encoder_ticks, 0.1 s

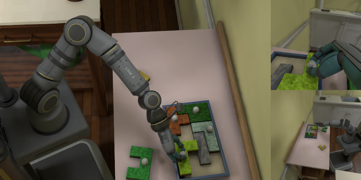R joints -23 44 -65 115 -29 14 142, 413 -360 73, 50 -40 -77, -58 -82 4, 15, tips 13 24 104, 19 51 106, 4 52 106. Torso joints 516. Base. Camera 64 -725 1215, 24 49 -84, 89 -45 -1
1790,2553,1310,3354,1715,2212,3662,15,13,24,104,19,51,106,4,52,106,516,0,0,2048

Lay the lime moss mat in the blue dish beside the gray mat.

1794,2566,1315,3355,1720,2204,3668,0,14,39,99,17,42,102,4,45,103,516,0,0,2048
